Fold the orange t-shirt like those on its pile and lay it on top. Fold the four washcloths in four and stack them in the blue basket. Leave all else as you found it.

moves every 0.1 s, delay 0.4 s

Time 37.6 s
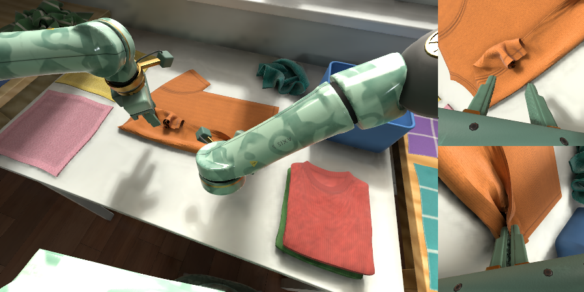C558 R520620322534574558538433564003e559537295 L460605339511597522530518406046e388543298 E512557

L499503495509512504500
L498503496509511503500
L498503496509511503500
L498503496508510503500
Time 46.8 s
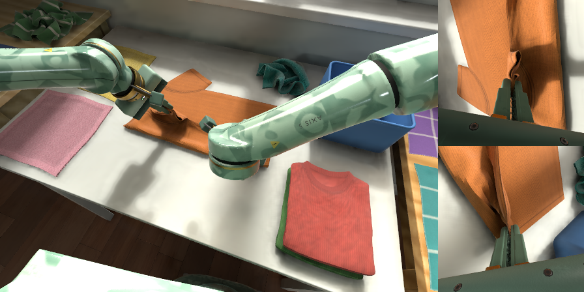C558 R521613320526582550537443574003e568531294 L467608348536587534437549440004e385543296 E512557

R499498487497496501500 L487490473494493505500
R498498484498496501500 L486491471494493505500
R497499482499495500500 L487493470494493504500e493490492
R497500482500495500500 L488497471495493504500
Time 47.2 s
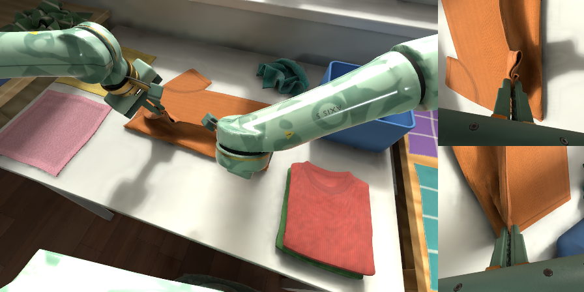C558 R521611316519587544535452580003e574530293 L463602340524593528440536429004e384537295 E512557

R497500483 L490500474496494503500
R497502485501498499500 L491504476496495502500
R497504487 L492506478497496502500
R497506488501500500500 L492508480498497501500
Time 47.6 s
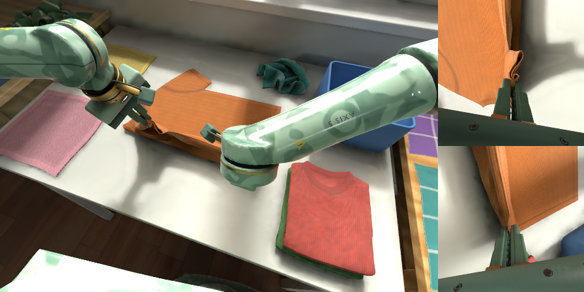C558 R520610310516588544530453583003e575529293 L458599329516596523445528422004e382534292 E512557

R497507489501500500500 L493508481498497501500
R497507491501500499500 L494509483498497501500
R497506492501500499500 L496508486499497501500
R499504495 L498505492
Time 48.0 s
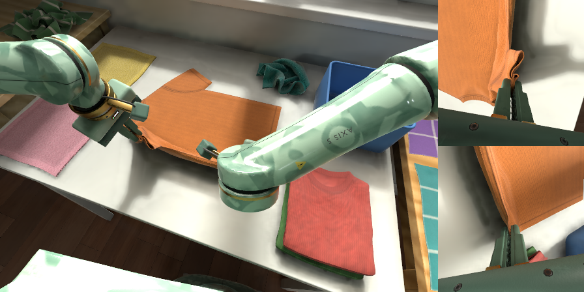C558 R518611304516588546528452583003e572529293 L454601319512597520450523417004e379534289 E512557

hold
R500500500 L500500499
hold
hold
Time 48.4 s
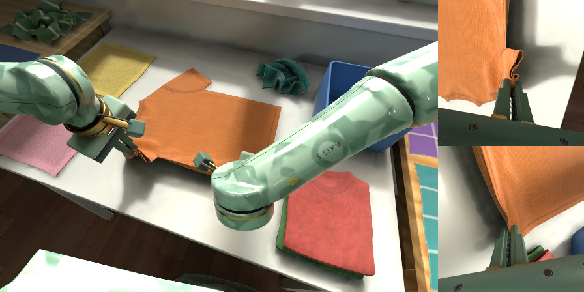C558 R517614300517587547528450582003e568531294 L452604313510598519453521414004e377536286 E512557

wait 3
R501499501497500501500 L501497504497500501500
R501498503493500503500 L502495508495501503500
R502497505490500504500 L504493511494501504500
R502497505489500504500 L504493512493501504500
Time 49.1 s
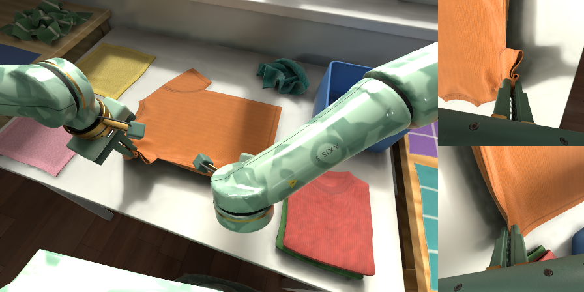C558 R517615300516587547528450582003e568532294 L451605313510598518453521414004e377536286 E512557

R502497505488500504500 L504494514492501504500
R502497506487500505500 L505494516492501505500
R502498507486500505500 L506495516491501505500
R503498508485500505500 L506496517491501505500
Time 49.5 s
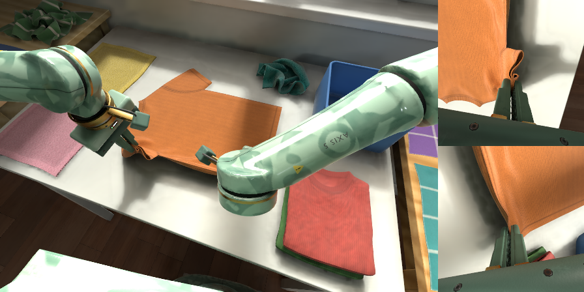C558 R518614301514591539529458586003e573532293 L452603315507599513452514414004e380534290 E512557

R503499509484500505500 L505498518491501506500
R503499509484500506500 L506499519490502506500
R503499509484500506500 L506501519490502506500
R503500509483501506500 L506504519490502507500
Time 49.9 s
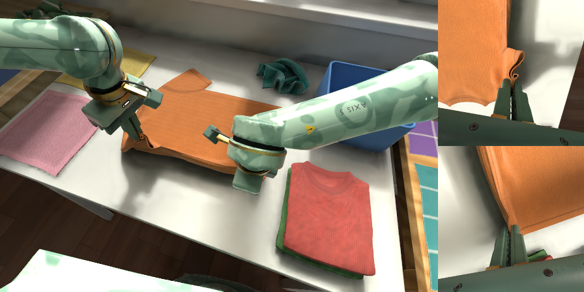C558 R518613304507597521531477592003e582534291 L454601322500600500450500414004e387531298 E512557

R503501510483501506500 L506506519490502507500
R504502511483500506500 L507507520490502507500
R504503511483500506500 L508508520490501506500
R503503511484500505500 L507509520491502506500
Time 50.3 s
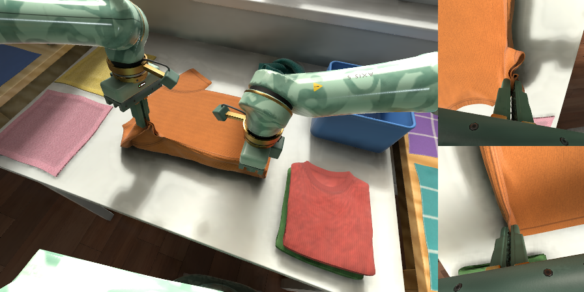C558 R520613308499600498532502595003e587538290 L457601330491598485448483416004e398530306 E512557

R503504510485500505500 L506510519492502505500
R503505510485499505500 L507511519494502505500
R504506509486500505500 L506515518495502504500
R503507509487500504500 L505517517496502504500
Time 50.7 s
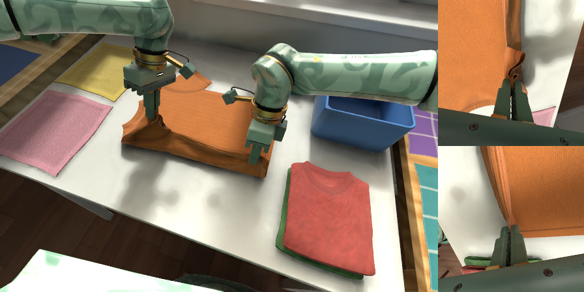C558 R521614313490596472531530590003e585542290 L460604339481594470449465421004e414532314 E512557

R503509508488500504500 L505518516497502503500
R503510508489500504500 L505518515497502503500
R504510507490500503500 L504517512498502503500
R502507506492500502500 L503515510498502502500
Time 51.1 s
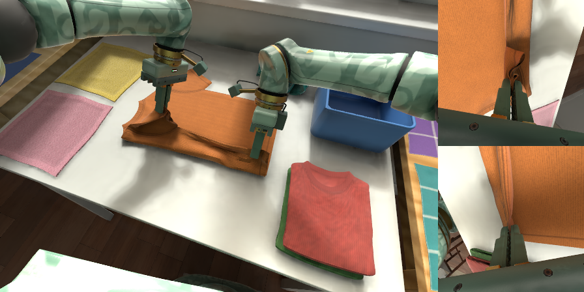C558 R523616317483586451528551581003e577546292 L463609347473588461450453428004e430538318 E512557

R500502503496500501500 L501508505
hold
L499499500
hold
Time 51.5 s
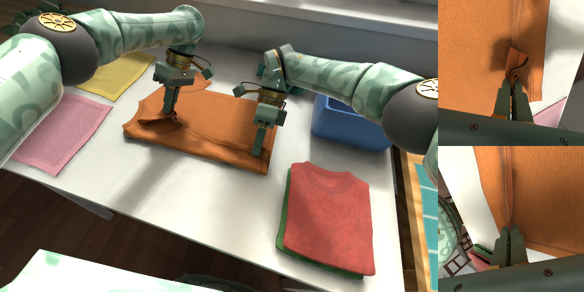C558 R524620320479575437524566571003e563553293 L465617353469585457450447432004e446548318 E512557

R500500500
hold
R500499499500500500517 L500499499500500501518
R500498499 L500498499
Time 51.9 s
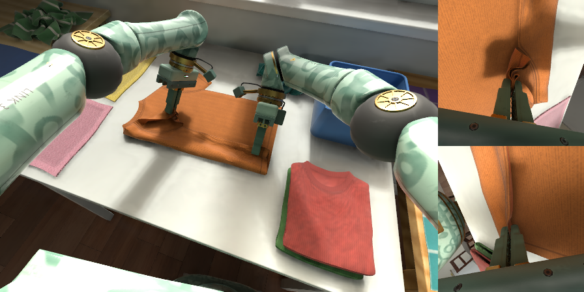C558 R524621321478572435524569568003e557556292 L465619355468584457450446433004e452551317 E512557

R501497500 L500498500500500500500e499503499
R502498501503499499500 L500498502502500498500e491501501
R502499503507500498500 L501500504505500496500
R502499505510500497500 L503500506507500495500
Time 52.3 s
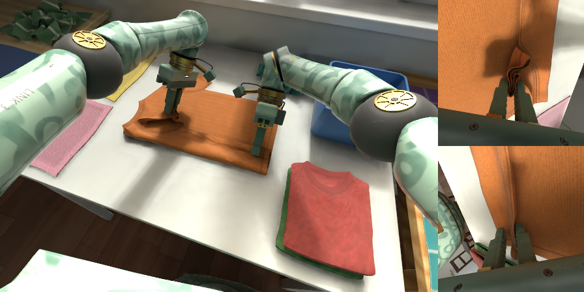C558 R524621321478572434524569568020e556556292 L465619355467584457450446433022e452551316 E512557

R503500506512500496500 L503501507508500494503
R504501507513500496503 L504502509509500493500
R504501508514500496500 L504502511510500492500
R505501509515500495500 L505502512511500492500
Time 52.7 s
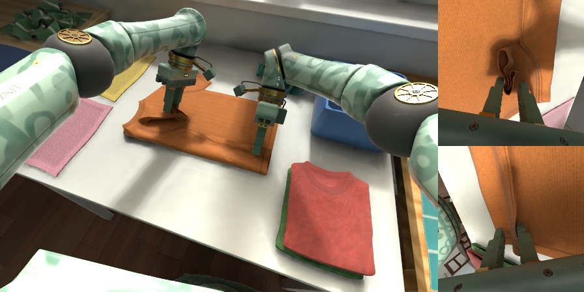C558 R525621322480577439525564573020e561554293 L466619356470587461448451430022e449551317 E512557

R506501510515500495500 L506502513511500491500
R507501511516500495500 L507502515511500491500
R507502512516500495500 L507503517512500492500
R507502513515500495500 L507502516511500492500
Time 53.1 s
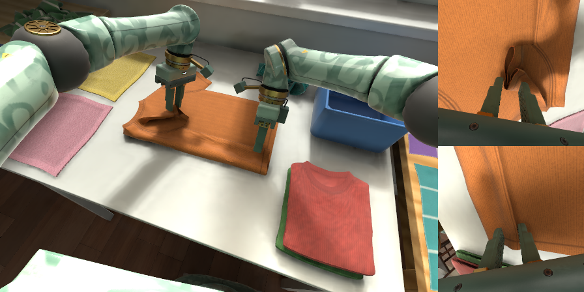C558 R527621326485588455528547584023e571549293 L468620361479594473444466425025e440549318 E512557

R506500512514500495504 L507499514510500492503
R505491511513500496500 L504491511510501493500
R504481510511500497504 L504482508509502493503e481488499
R504474509509500497500 L502476506507502494500
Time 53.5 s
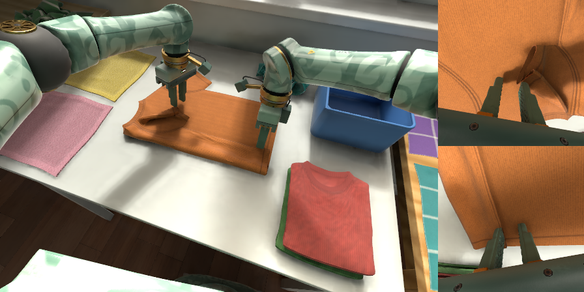C558 R529622331492597477531524592023e578545292 L471621367491599489440486421025e433549318 E512557

R503473507507500497500 L501476505506502496500
R501482504504500498500 L500484503504501497500
L500494500
hold
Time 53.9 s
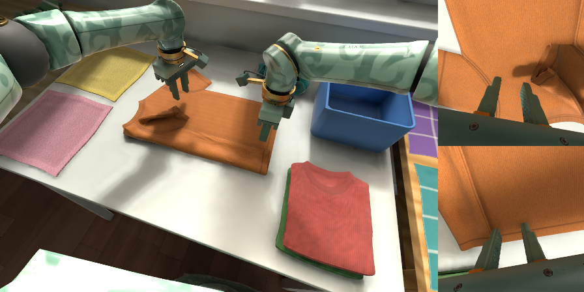C558 R532617336498600495532505595030e582540291 L473617372502600503438503421031e426547317 E512557

hold
L501499492499503501500
L501499484498507502500
L499500479498510502500
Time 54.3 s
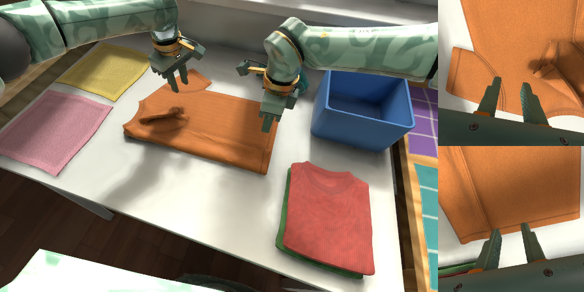C558 R532611337500600500532500595030e583535291 L473611373506600507438509422031e421543316 E512557

L498502476498511502497
L497503474498512503500
L496504472497513503500
L495505471497513502500
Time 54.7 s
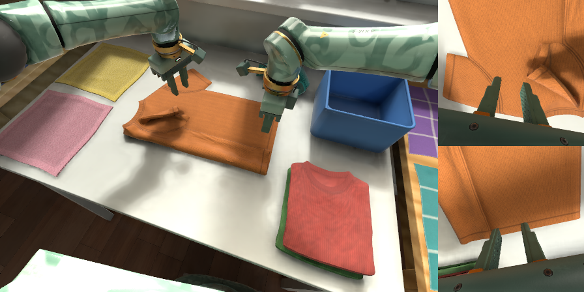C558 R532611337500600500532500595030e583535291 L473611369504600505432507427031e420543316 E512557

L493508472497513502500
L491513474498512501500
L489519478499511500500e485506493
L490521488500507500500
